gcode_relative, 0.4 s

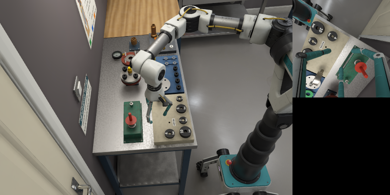R 567 -43 176, 2 0 -100, 100 1 2, 73, tips 0 -43 200, 37 21 200, -37 21 200. Base. Camera 565 633 1145, 3 -63 -78, -100 2 -6

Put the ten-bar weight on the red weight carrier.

G91 G1 X-70.7 Y13.8 Z-43.1 A0.0 B0.0 C0.0 S73.5
